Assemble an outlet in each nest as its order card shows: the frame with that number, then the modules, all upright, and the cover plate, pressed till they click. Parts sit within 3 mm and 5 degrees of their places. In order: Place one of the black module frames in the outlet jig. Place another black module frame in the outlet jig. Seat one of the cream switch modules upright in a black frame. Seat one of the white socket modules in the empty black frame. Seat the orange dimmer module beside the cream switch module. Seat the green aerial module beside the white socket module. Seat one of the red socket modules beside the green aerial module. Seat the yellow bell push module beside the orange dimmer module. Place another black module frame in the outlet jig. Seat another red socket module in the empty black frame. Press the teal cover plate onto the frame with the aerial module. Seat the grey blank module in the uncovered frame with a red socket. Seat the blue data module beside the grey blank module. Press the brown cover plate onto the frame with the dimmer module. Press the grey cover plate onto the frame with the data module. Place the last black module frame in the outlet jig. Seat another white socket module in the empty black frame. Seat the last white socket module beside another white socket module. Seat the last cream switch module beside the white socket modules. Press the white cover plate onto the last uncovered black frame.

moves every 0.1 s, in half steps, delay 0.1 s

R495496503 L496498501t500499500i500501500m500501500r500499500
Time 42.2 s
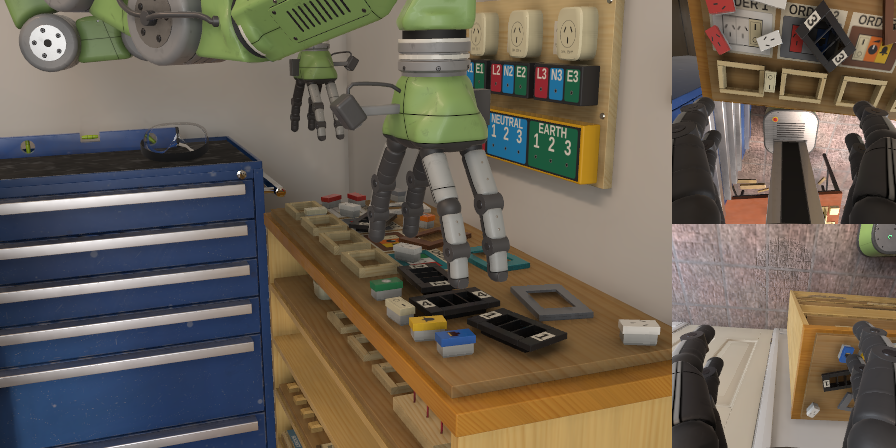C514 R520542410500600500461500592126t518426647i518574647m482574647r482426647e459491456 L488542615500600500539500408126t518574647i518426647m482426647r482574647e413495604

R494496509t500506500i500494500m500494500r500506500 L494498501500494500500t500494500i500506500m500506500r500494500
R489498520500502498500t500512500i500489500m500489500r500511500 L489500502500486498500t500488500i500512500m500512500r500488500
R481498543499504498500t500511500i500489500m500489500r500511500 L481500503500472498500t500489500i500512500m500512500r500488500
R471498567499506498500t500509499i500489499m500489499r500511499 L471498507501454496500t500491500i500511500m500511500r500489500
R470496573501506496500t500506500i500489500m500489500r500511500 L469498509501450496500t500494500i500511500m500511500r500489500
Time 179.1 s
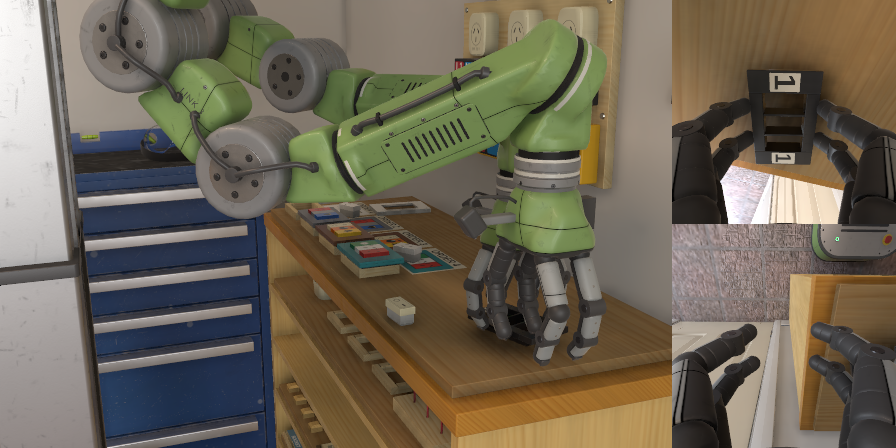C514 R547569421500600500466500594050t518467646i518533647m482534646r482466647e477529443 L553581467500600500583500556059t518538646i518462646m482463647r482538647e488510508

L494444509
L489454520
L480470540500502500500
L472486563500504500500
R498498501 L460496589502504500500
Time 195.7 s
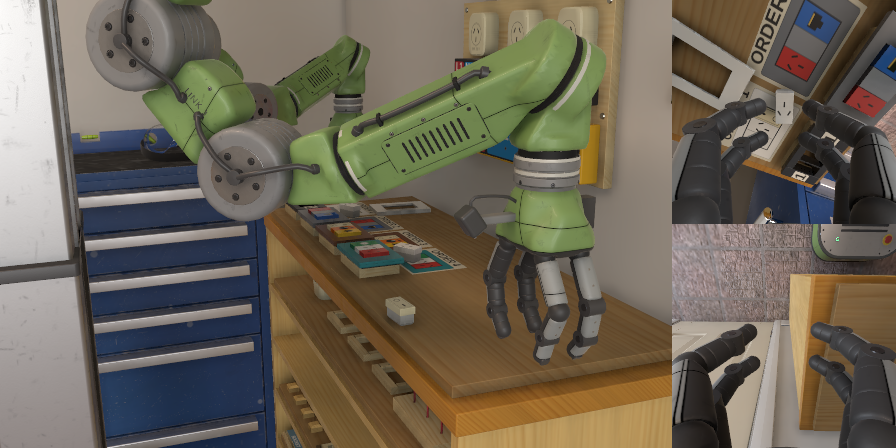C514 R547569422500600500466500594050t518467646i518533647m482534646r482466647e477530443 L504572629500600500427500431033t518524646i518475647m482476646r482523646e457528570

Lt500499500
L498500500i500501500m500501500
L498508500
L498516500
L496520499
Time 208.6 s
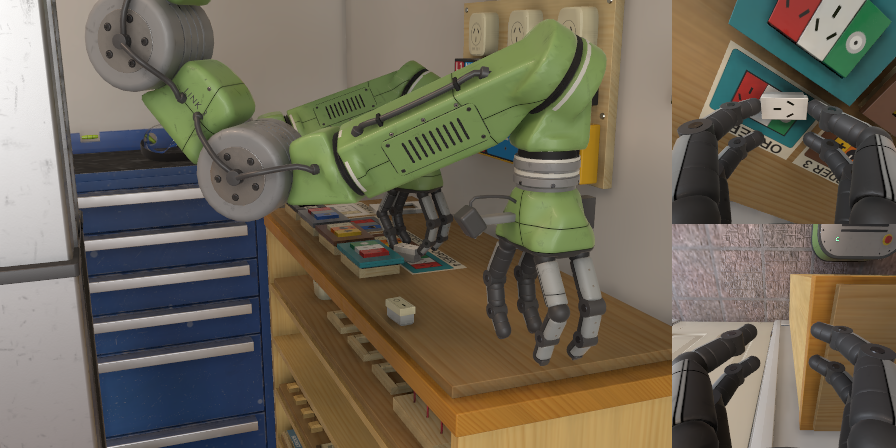C514 R547569422500600500466500594050t518467646i518533647m482534646r482466647e477530443 L530582554500600500425500566041t518528646i518471647m482472647r482528647e454535544

Lm500505500r500495500
Li500500499m500505500r500495500
L498500501m500505500r500495500
L497500503m500505500r500495500
Lm500505500r500495500
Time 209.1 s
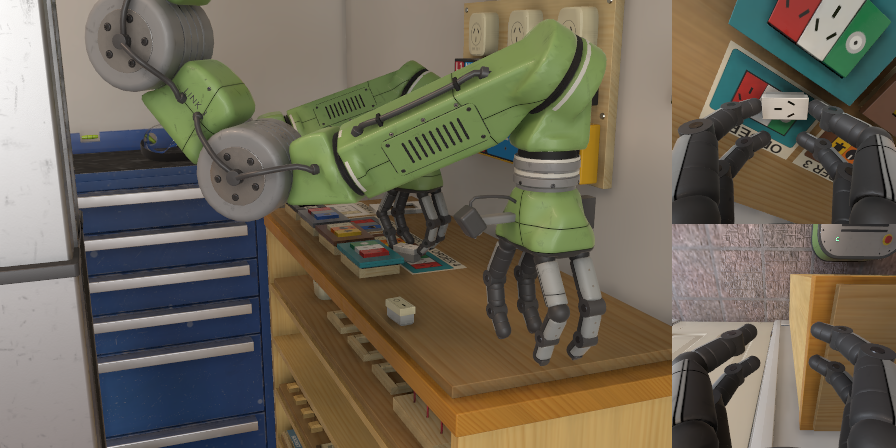C514 R547569422500600500466500594050t518467646i518533647m482534646r482466647e477530443 L530582554500600500425500566042t518530647i518471647m482480647r482521647e454535544

Lm500505500r500495500
Lm500505500r500495500
Lm500505500r500495500
L498496500m500505500r500495500
L498490500m500505500r500495500
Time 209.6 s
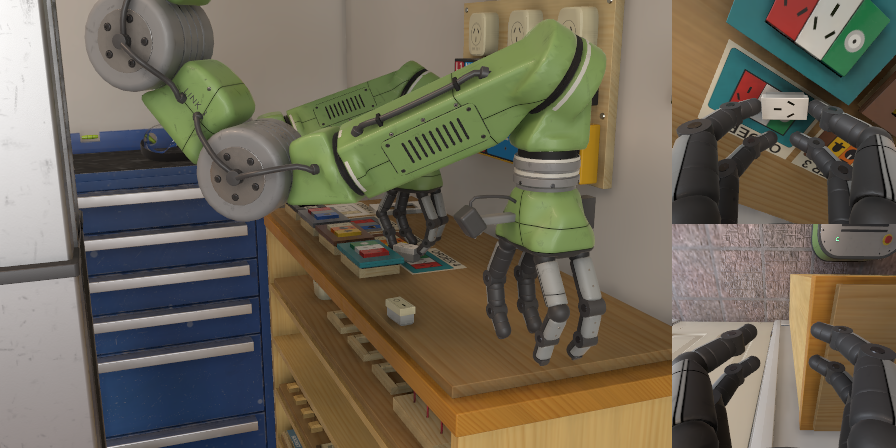C514 R547569422500600500466500594050t518467646i518533647m482534646r482466647e477530443 L530583554500600500425500566042t518529647i518471646m482487647r482514647e454535544

L498482500m500505500r500495500
L498474501m500506500r500495500
L498468501m500505500r500495500
L498466501t500491498i500512497m500511494r500489494
L498474500t500482495i500525492m500522487r500477487
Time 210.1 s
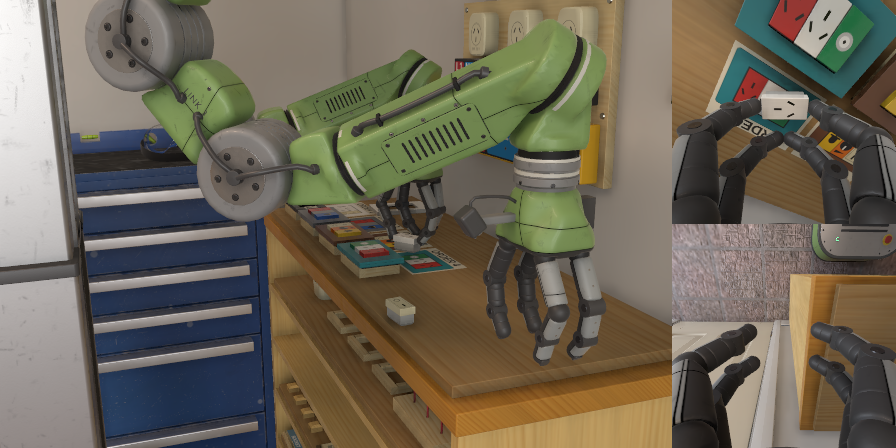C514 R547569422500600500466500594050t518467646i518533647m482534646r482466647e477530443 L529577554501600500425501566042t518529647i518471646m482493647r482507647e455533544

L498488500t500475491i500534486m500530479r500470479
Li500532487m500529481r500471481
Li500532487
L500498502500498500500
hold
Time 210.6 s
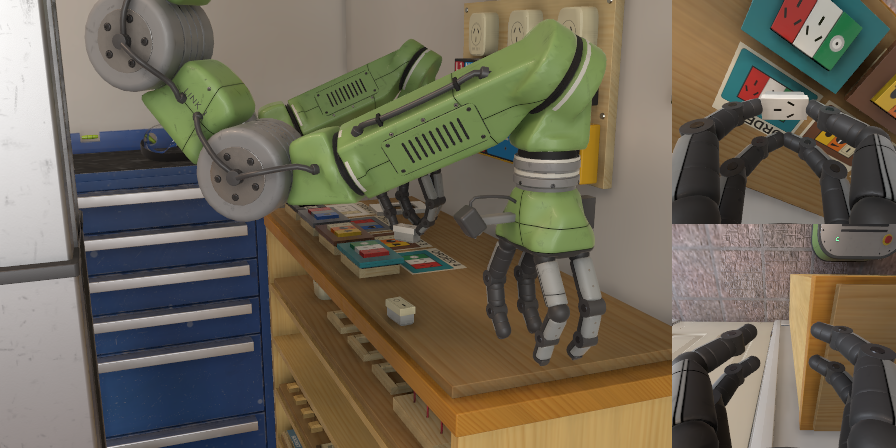C514 R547569422500600500466500594050t518467646i518533647m482534646r482466647e477530443 L529574554500600500425500566037t518526646i518474646m482495645r482505645e456532544

hold
L495490503500502500500
L492482508500508500500
L482476524502520500500
L469474544502534499500
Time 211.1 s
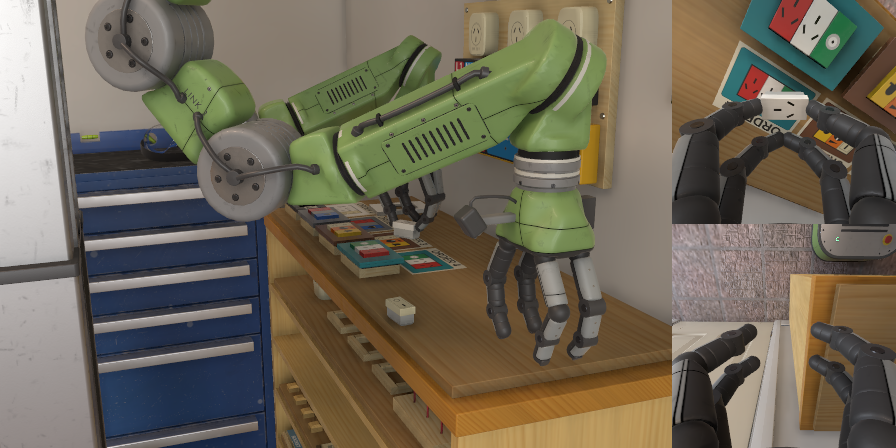C514 R547569422500600500466500594050t518467646i518533647m482534646r482466647e477530443 L529572555500600500426500567037t518526646i518474646m482495645r482505645e456531544

L455482567504552499500
L441494589506570499500
L431500605508584502500
L427500614510590502500
L424500617512592503500
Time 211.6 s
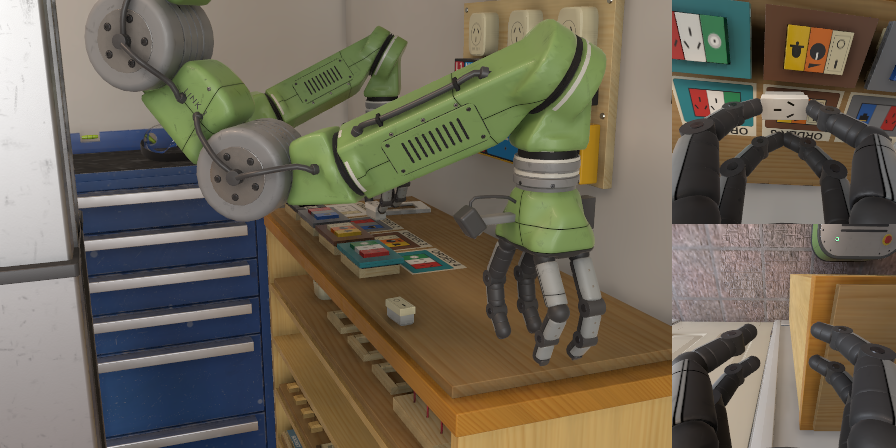C514 R547569422500600500466500594050t518467646i518533647m482534646r482466647e477530443 L517569574502600504470497595037t518526646i518474646m482495645r482505645e447529546

L423500619511594505500
L423500619513596505500
L423502619515594508500
L424504615515592508500
L427506612514588510500
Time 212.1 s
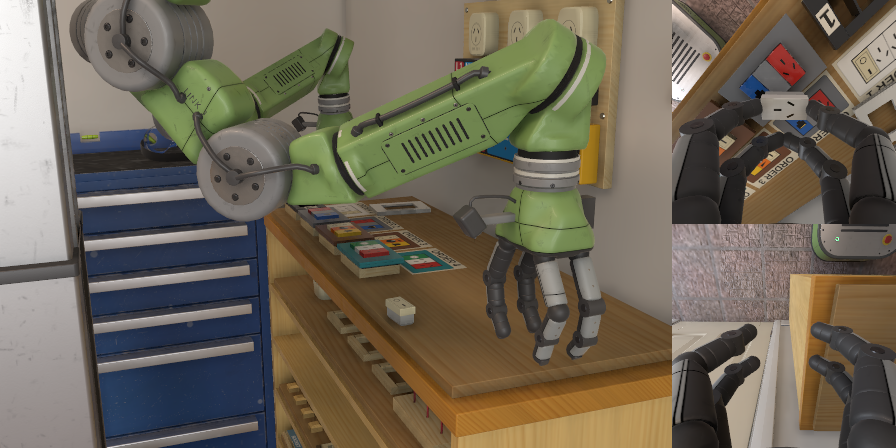C514 R547569422500600500466500594050t518467646i518533647m482534646r482466647e477530443 L497569606505599510554489584037t518526646i518474646m482495645r482505645e441526547

L437514596512576509500
L450518576511560507500
L466516554509542506500
L480510532507524504500
L490504514504512501500
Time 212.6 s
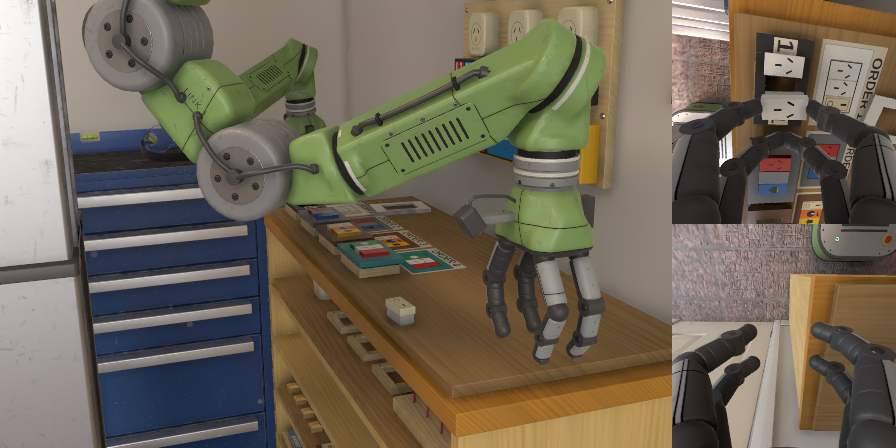C514 R547569422500600500466500594050t518467646i518533647m482534646r482466647e477530443 L482572629506599515593489535036t518526646i518474646m482495645r482505645e441525554

L495500503
hold
hold
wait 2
L499500498
hold
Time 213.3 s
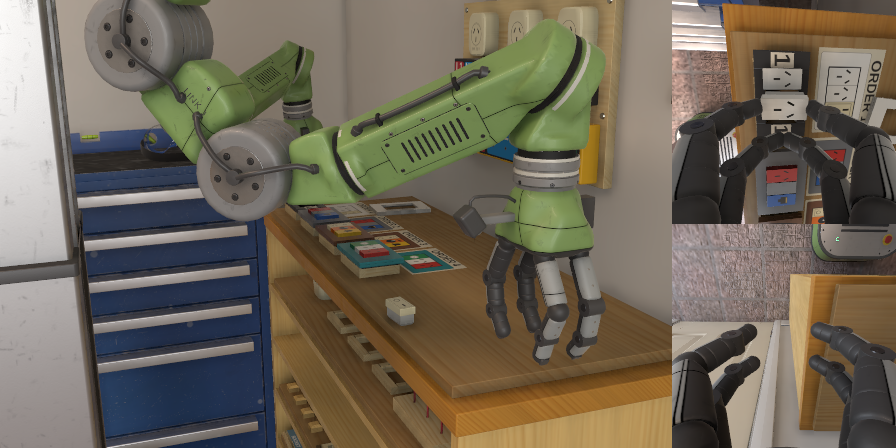C514 R547569422500600500466500594050t518467646i518533647m482534646r482466647e477530443 L481573631507598517595489530036t518526646i518474646m482495645r482505645e441525554

hold
hold
L498506500494502499500
L496514499491504496500
L498516501
L499514504
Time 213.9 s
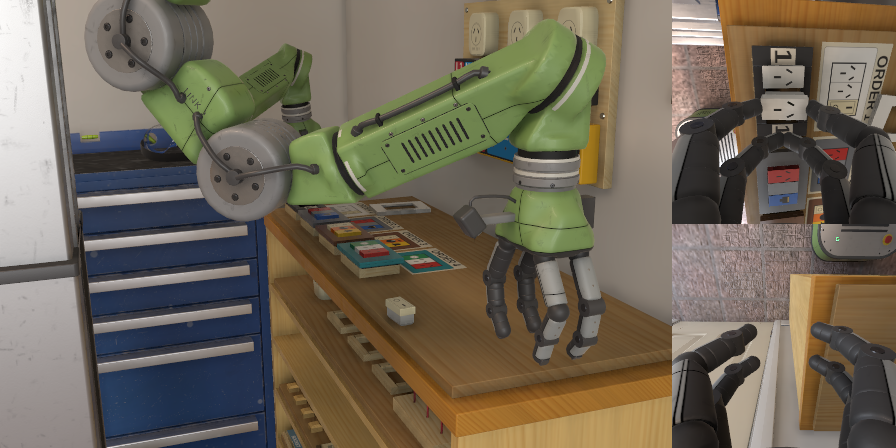C514 R547569422500600500466500594050t518467646i518533647m482534646r482466647e477530443 L481575631509599512595488529036t518526646i518474646m482495645r482505645e441525555

L500508502500500500500
L499504498
L495502495
L494502492498500501500
L497500497488500505500
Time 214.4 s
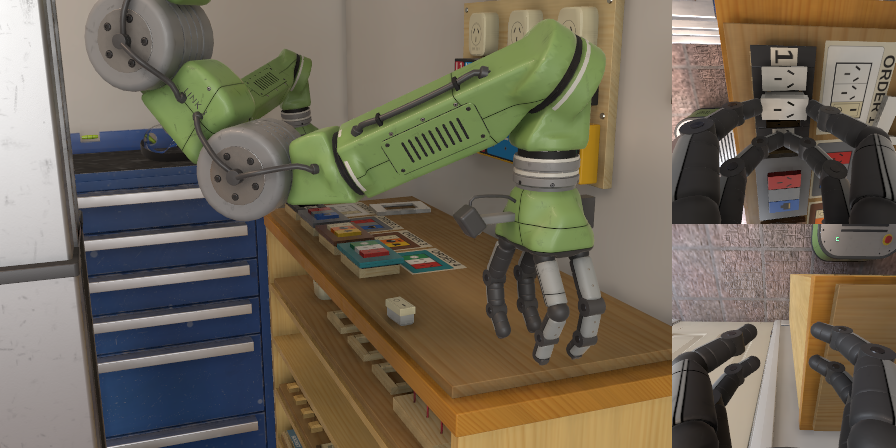C514 R547569422500600500466500594050t518467646i518533647m482534646r482466647e477530443 L481577631509599512595488529036t518526646i518474646m482495645r482505645e441525555

L501500504477500509500
L502500509475500510500
L502500509477500509500
L501500504489500503500
L498500500500500500500
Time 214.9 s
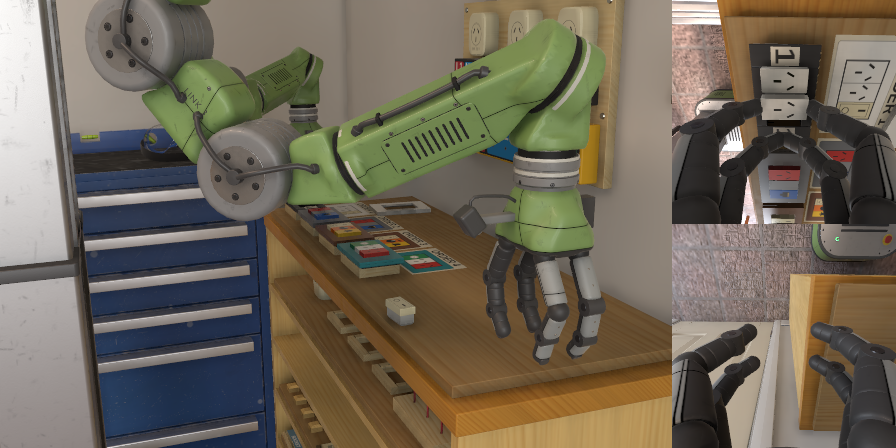C514 R547569422500600500466500594050t518467646i518533647m482534646r482466647e477530443 L481577632501600494596501529036t518526646i518474646m482495645r482505645e446521566

hold
hold
L498502500500500498500
hold
hold
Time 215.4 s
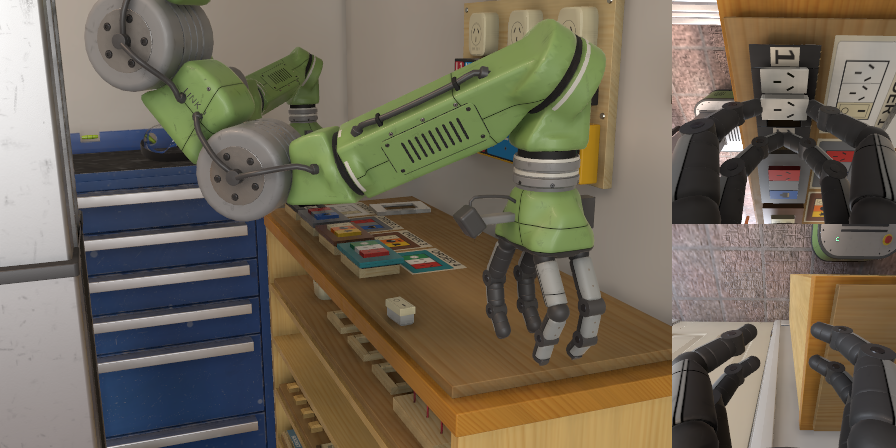C514 R547569422500600500466500594050t518467646i518533647m482534646r482466647e477530443 L481578632502600496596499529036t518526646i518474646m482495645r482505645e446521566

Lt500483494i500525491m500523487r500478487
Lt500494498i500509498m500508496r500492496
Lt500501500i500499500m500499500r500501500
Lt500501500i500499500m500499500r500501500
Lt500502500i500499500m500499500r500501500
Lt500502500i500499500m500498500r500502500
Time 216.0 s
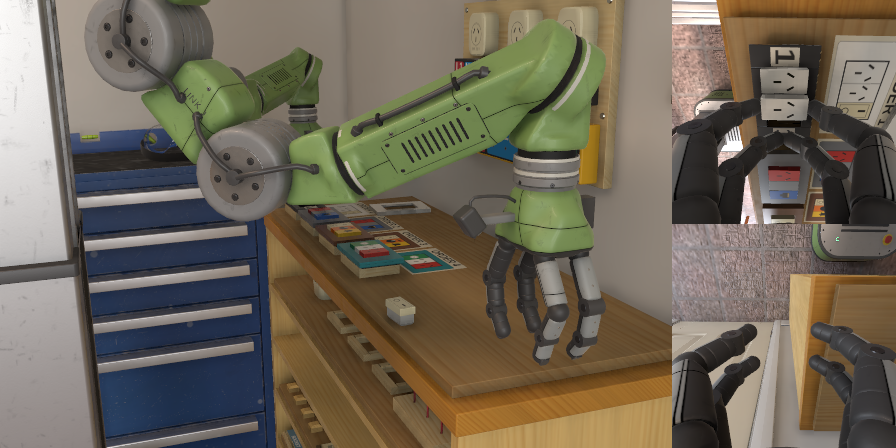C514 R547569422500600500466500594050t518467646i518533647m482534646r482466647e477530443 L481578632502600495596499529041t518528646i518472646m482493646r482507646e446521566

Lt500506500i500495500m500493500r500507500
Lt500510500i500490500m500483500r500517500
Lt500507501i500492501m500478501r500522501
Lt500502501i500496501m500481501r500518501
L500494500t500498500i500501500
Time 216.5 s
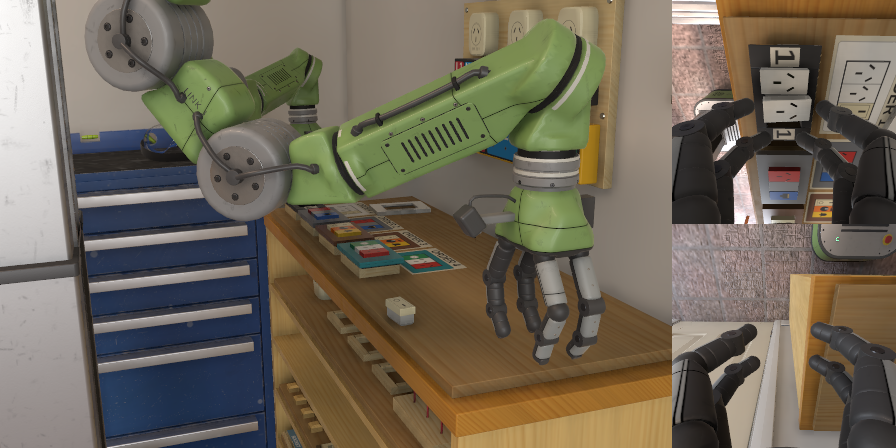C514 R547569422500600500466500594050t518467646i518533647m482534646r482466647e477530443 L481578632502600495596499529058t518538646i518463646m482476647r482524646e446521566

L500482500t500496500i500504500m500495500r500505500
L498472500i500503500m500504500r500496500
L499478498502500500500t500493500i500507500m500511500r500490500
L499488498t500488500i500511500m500513500r500488500
L499494498501500502500t500488500i500512500m500511500r500489500
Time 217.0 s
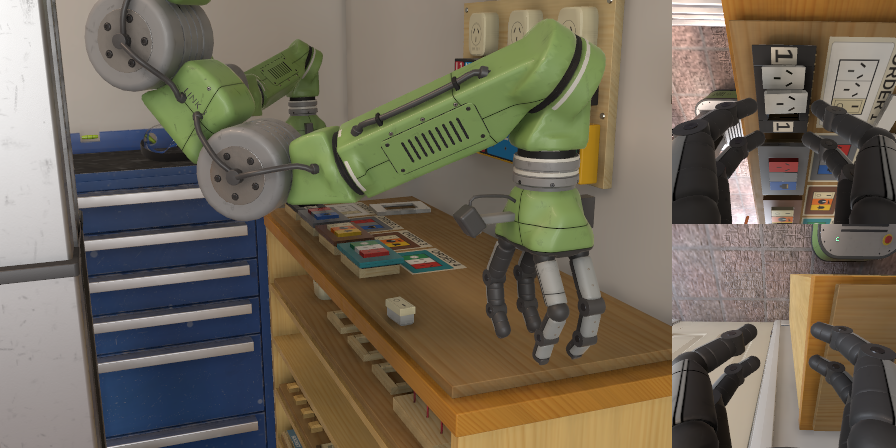C514 R547569422500600500466500594050t518467646i518533647m482534646r482466647e477530443 L481574632502600496596499529047t518531647i518468647m482475647r482525647e446520566

L499496498503500503500t500488500i500512500r500494500
Lt500499499i500502499m500503499r500497499
L500498500504498501500t500495498i500507498m500509497r500491497
L500500500t500496500i500504500m500501500r500498500
L499502498502500500500t500497500i500504499m500503499r500498499
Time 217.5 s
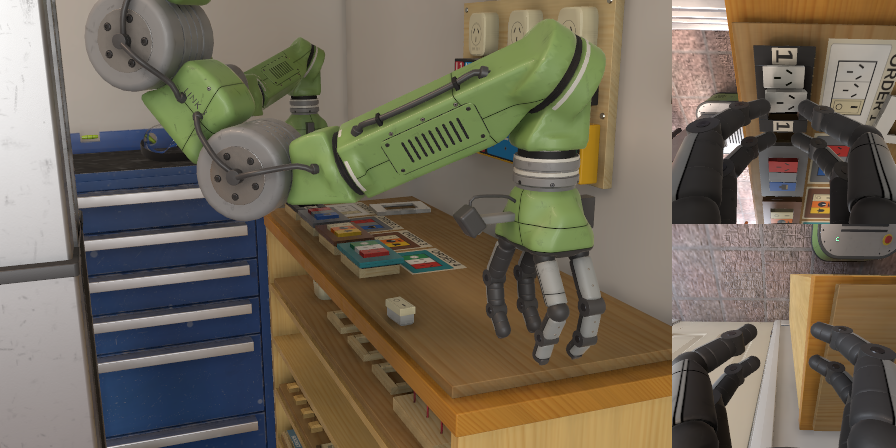C514 R547569422500600500466500594050t518467646i518533647m482534646r482466647e477530443 L482573632500600499595500530022t518519645i518481646m482486645r482514645e446520565

L499502498t500496499i500507498m500506498r500495498
L499504498t500501501i500499501m500498501r500502501
L499508498t500498500i500503500m500502500r500497500
L498512500t500501501i500498502m500495502r500504502
L499520498i500500501r500503501
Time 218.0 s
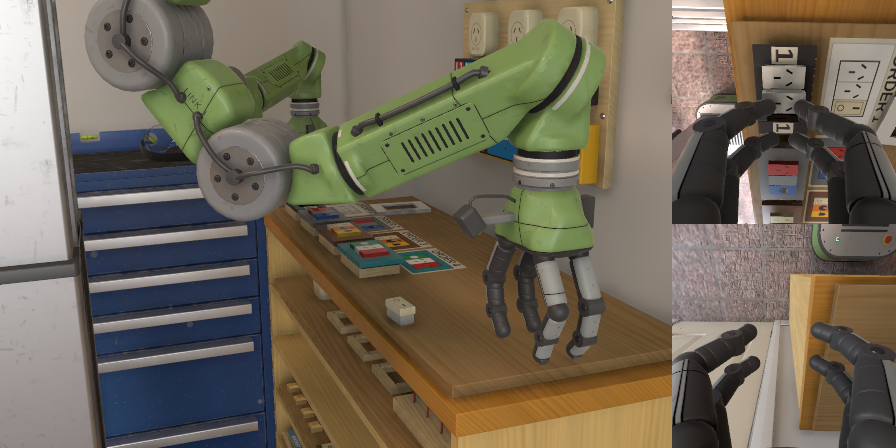C514 R547569422500600500466500594050t518467646i518533647m482534646r482466647e477530443 L482575632500600499595500530015t518516646i518485646m482488646r482512646e446520564

L497528495m500496501
L495532495500500500500
L494536492t500500501i500498502
L494540492
L496536493t500499500i500501500m500504499r500496499
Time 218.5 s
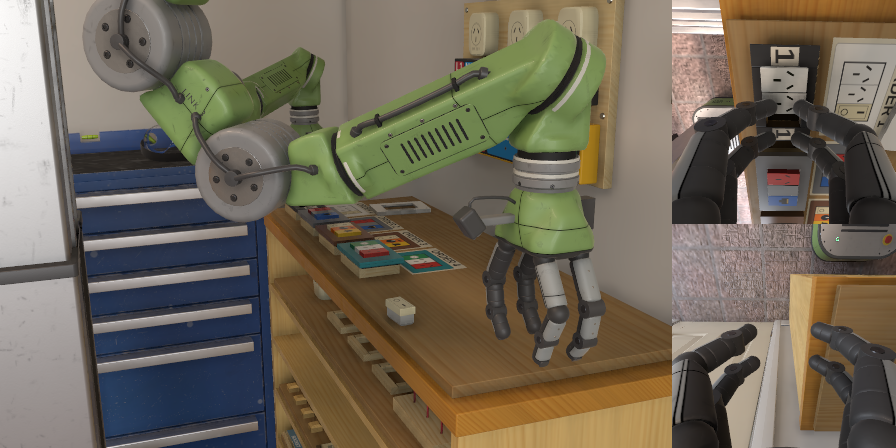C514 R547569421500600500466500594050t518467646i518533647m482534646r482466647e477530443 L482578632500600502595499530014t518516646i518485645m482484647r482516646e446522563

Lt500496499i500507498m500509497r500491497
Lt500492497i500512496m500514494r500487494
Lr500490496
Lt500494499i500507498m500506498
L488526491m500503499
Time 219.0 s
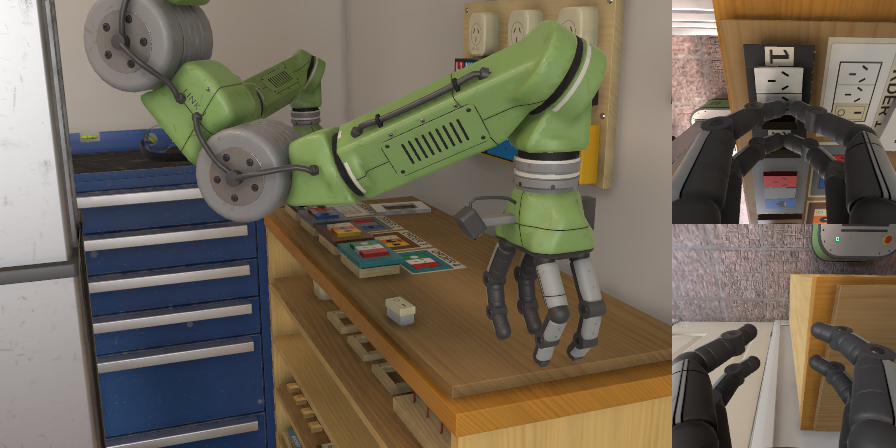C514 R547569421500600500466500594050t518467646i518533647m482534646r482466647e477530443 L483579632501600503596498529000t518511643i518495642m482494643r482507643e446523563

L491504494t500501502i500496501m500498500r500501500
L495484497t500508503i500487503m500490502r500510502
L504476493t500513503i500482504m500484503r500517503
L511472480i500484504m500485503
L520478453r500510502
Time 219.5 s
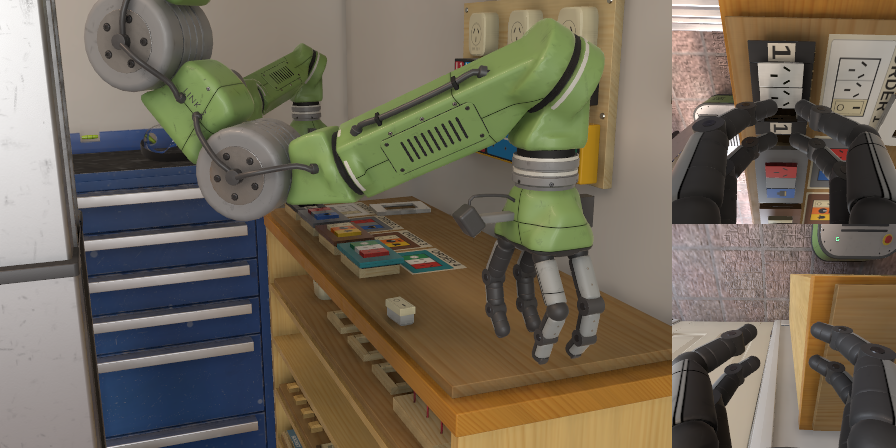C514 R547569422500600500466500594050t518467646i518533647m482534646r482466647e477530443 L483575631500600500595500530021t519520646i518483645m482483645r482517645e446522563

L532478430500498500500
L543488408
L553496392498498500500
L556498382498496500500
L551500377
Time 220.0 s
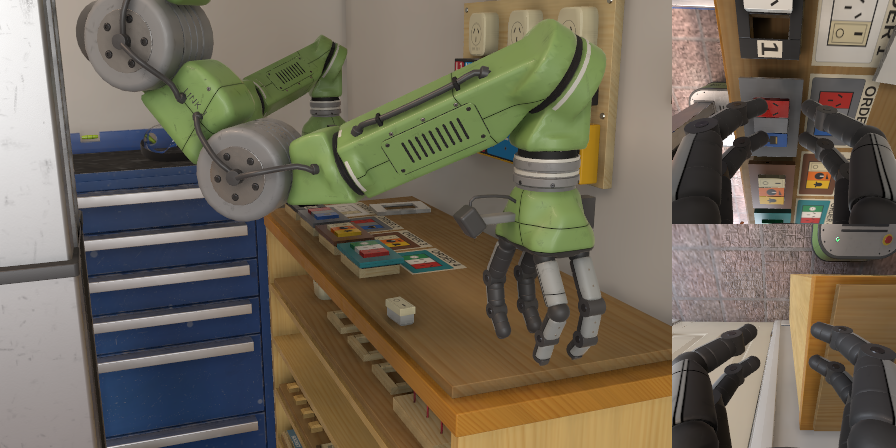C514 R547569421500600500466500594050t518467646i518533647m482534646r482466647e477530443 L494572608500600500595500531031t519524646i518476647m482477646r482523647e444522553

L549502376498498500500
L549500374498498500500
L547500374
L542500372498496500500
L532500370
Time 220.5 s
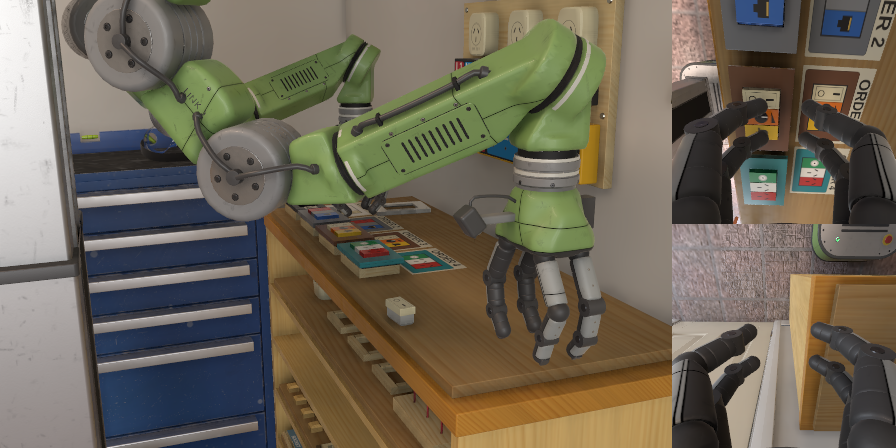C514 R547569422500600500466500594050t518467646i518533647m482534646r482466647e477530443 L507572574499600501594500533031t519524646i518476647m482477646r482524647e439525543

L525500366
L515500364497498497500
L507500362497496497500
L503500361e508504494
L506498359498498500500e521500491
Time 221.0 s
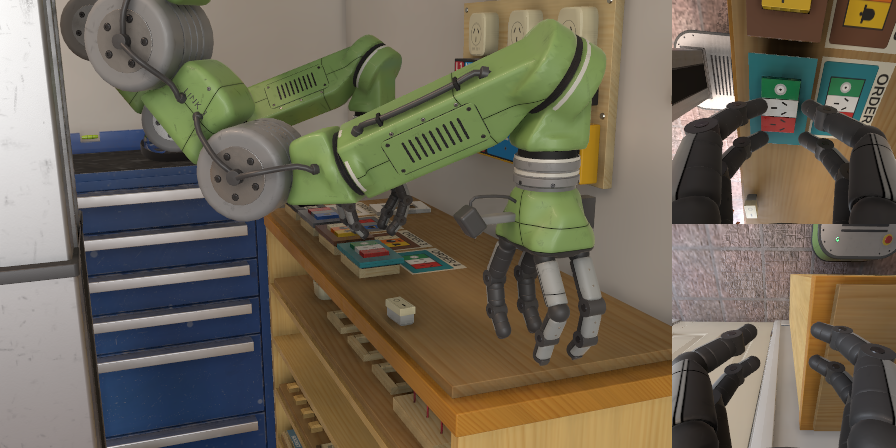C514 R547569422500600500466500594050t518467646i518533647m482534646r482466647e477530443 L512572538500600501593499536031t519524646i518476647m482477646r482524647e437527541

L508500360
L511500363496496501500
L514498366
L517498372498498500500
L514500390498498500500
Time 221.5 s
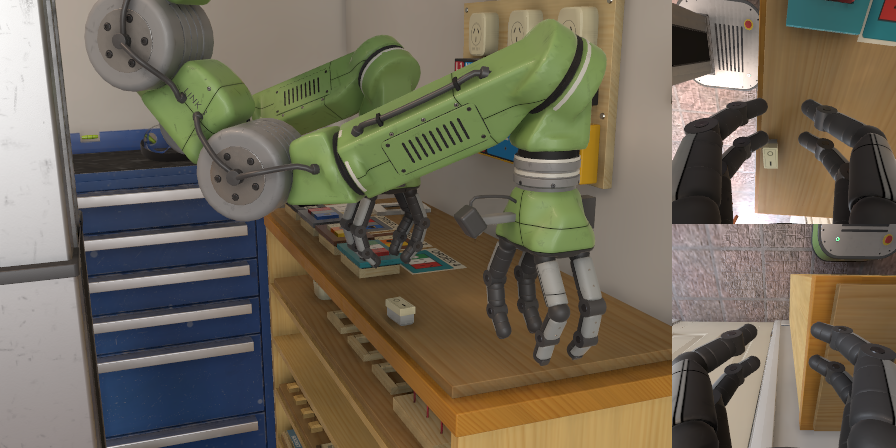C514 R547569422500600500466500594050t518467646i518533647m482534646r482466647e477530443 L515572501500600501592500538031t519524646i518476647m482477646r482524647e446527535

L513500413
L510500441
L507498465
L503498486
hold
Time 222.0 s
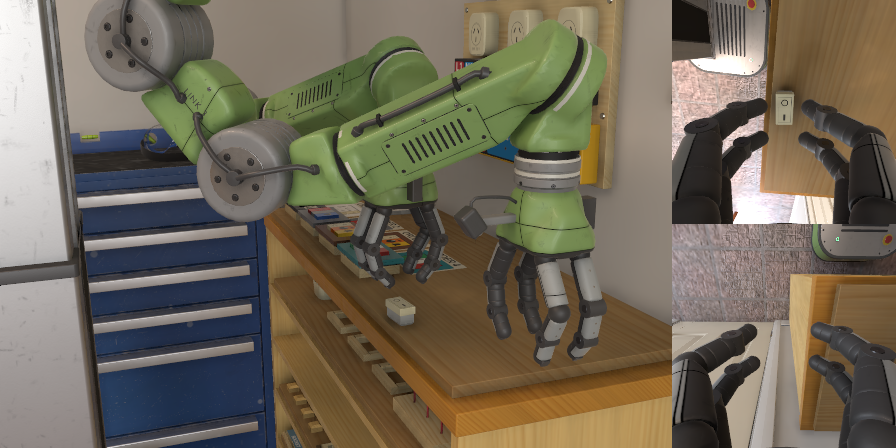C514 R547569421500600500466500594050t518467646i518533647m482534646r482466647e477530443 L518572483500600501592500539031t519524646i518476647m482476646r482524647e456526526

hold
L498498500
L498500500
L498508501
L498516501
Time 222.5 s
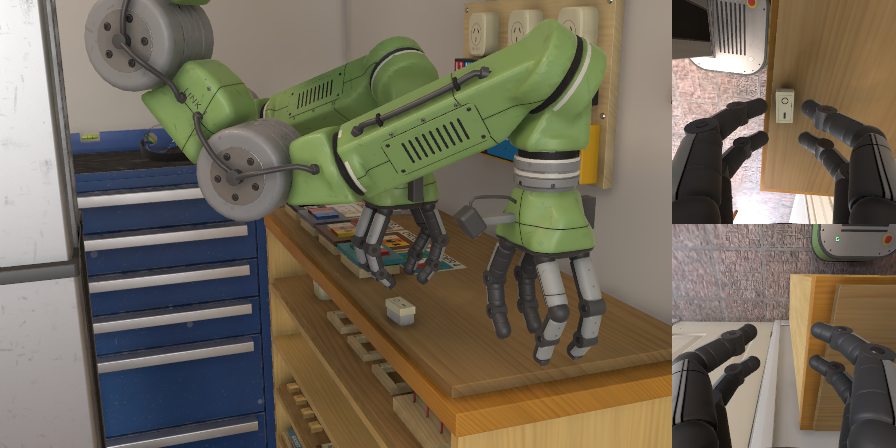C514 R547569421500600500466500594050t518467646i518533647m482534646r482466647e477530443 L518573483500600500592500539031t519524646i518476647m482476646r482524647e456527526

L500520502
L500522502
L500522502
L498524501
L498520501
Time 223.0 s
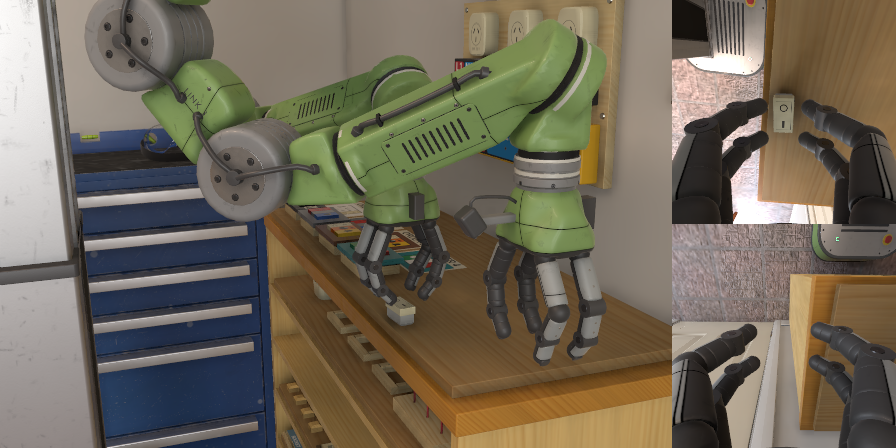C514 R547569421500600500466500594050t518467646i518533647m482534646r482466647e477530443 L519579483500600500592500539031t519524646i518476647m482476646r482524647e456528526

L498514500t500498500i500503500m500502500r500497500
L498510501t500496500i500505500m500505500r500495500
L498506501i500505500
Lt500496500i500505500m500505500r500495500
Lt500496500i500505500m500505500r500495500
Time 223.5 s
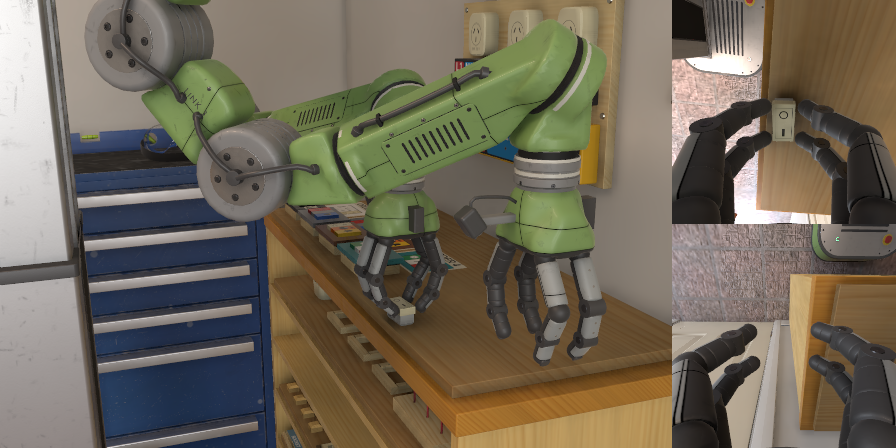C514 R547569421500600500466500594050t518467646i518533647m482534646r482466647e477530443 L519582483500600500592500539023t519520646i518481647m482481646r482519647e455530526

Lt500496500i500505500m500505500r500495500
Lt500499500i500502499m500502499r500498499
Lt500497498i500507497m500507497r500493497
Lt500493497i500512495m500512495r500488495
Lt500491497i500514495m500513495r500486495
L495498503i500513495
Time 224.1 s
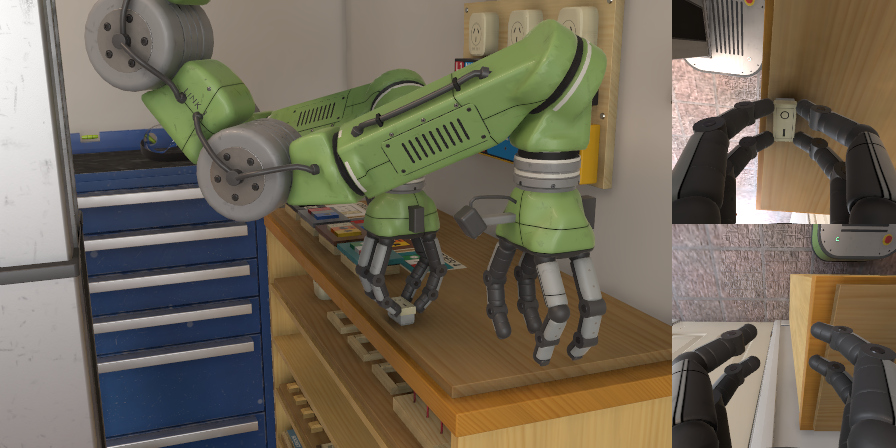C514 R547569421500600500466500594050t518467646i518533647m482534646r482466647e477530443 L519582483500600500592500539018t519518646i518483646m482483646r482517646e455530526

hold
hold
hold
L498490501
L498478501
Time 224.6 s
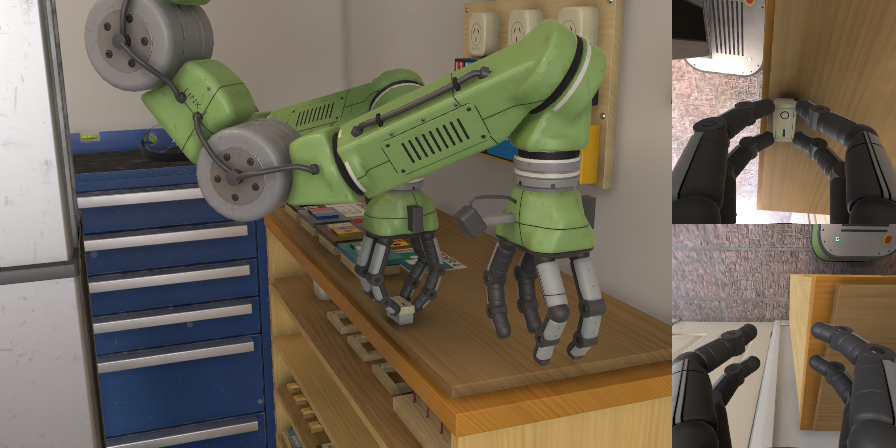C514 R547569421500600500466500594050t518467646i518533647m482534646r482466647e477530443 L518582484500600500592500539017t519517646i518484646m482483646r482517646e455530527

L498462501
L497450503500498500500
L496446509500496500500
L493452521500494500500
L487470544502488499500
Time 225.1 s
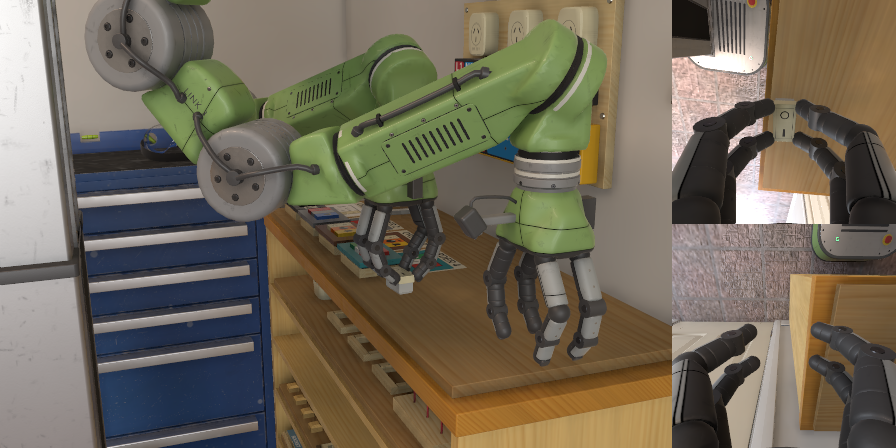C514 R547569421500600500466500594050t518467646i518533647m482534646r482466647e477530443 L518570485500600500591500541017t519517646i518484646m482483646r482517646e456527526

L481486568502482499500
L475494593504474499500
L470498614504468499500
L469500626504464499500
L468502630505462497500
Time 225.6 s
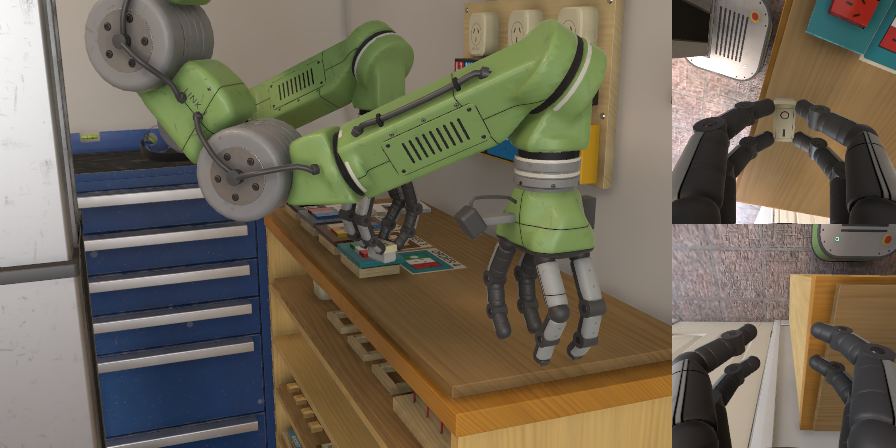C514 R547569422500600500466500594050t518467646i518533647m482534646r482466647e477530443 L513567508501600502580498560017t519517646i518484646m482483646r482517646e446527535

L470502633505462497500
L473502634507462498500
L475500634507462498500
L475502634507462498500
L475502636505462497500
